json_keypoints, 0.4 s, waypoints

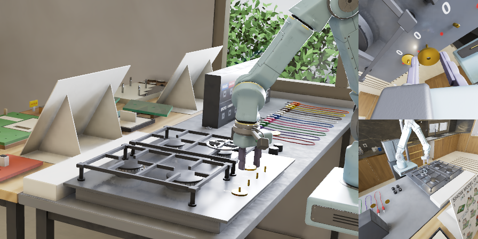R 344 274 110, 1 -1 -100, -49 -87 0, 40. Base. Camera -160 1706 585, 43 -87 -23, -89 -45 5
{"arm": {"points": [343.3, 275.1, 229.8, 359.1, 300.2, 109.7, 329.4, 248.0, 109.9]}, "base": [0.0, 0.0, 0.000]}

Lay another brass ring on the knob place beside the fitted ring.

{"arm": {"points": [341.1, 275.1, 197.2, 347.2, 283.4, 77.2, 336.6, 264.8, 77.3]}}
